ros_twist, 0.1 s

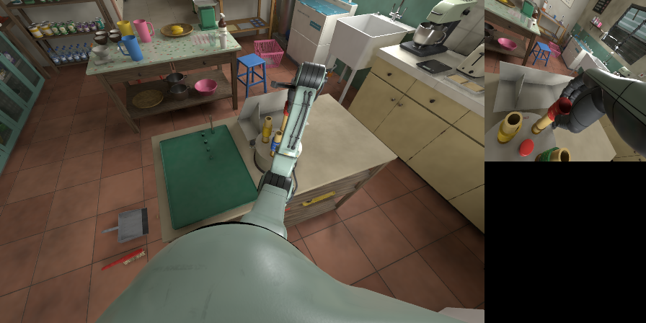R 714 -325 1096, 14 -2 -99, 89 -44 14, 34, tips 21 28 149, 31 82 150, 8 80 149, -13 52 67. Base. Head -9 54. Camera 102 -12 1584, 58 -10 -81, -16 -99 0

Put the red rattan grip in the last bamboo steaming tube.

twist: {linear: {x: 0.005, y: -0.001, z: -0.023}, angular: {x: 0.00, y: 0.00, z: 0.00}}
gripper: {position: 0.019}
thumb: {thumb_x: 0.000, thumb_y: 0.000, thumb_z: 0.000}
index: {index_x: 0.000, index_y: 0.000, index_z: 0.000}
middle: {middle_x: -0.008, middle_y: 0.011, middle_z: 0.001}
ring: {ring_x: 0.000, ring_y: 0.000, ring_z: 0.000}
cmd_vel: {linear: {x: 0.000, y: 0.000}, angular: {z: 0.00}}
head: {pan: 0.00, tilt: 0.00}
